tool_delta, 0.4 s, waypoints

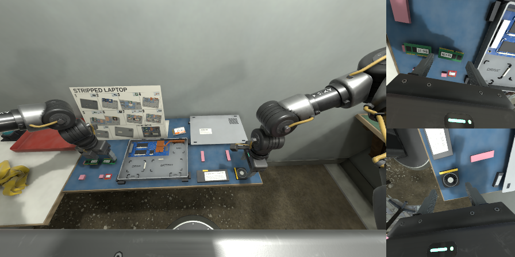R 232 555 247, 0 100 0, -5 0 100, 68. L -426 588 305, 0 100 1, 100 0 -4, 78. Base. Head 0 50. Camera 643, 0 77 64, 100 0 0

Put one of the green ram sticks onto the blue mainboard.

R500500500 L501500532499499500500 B500500500 E500500
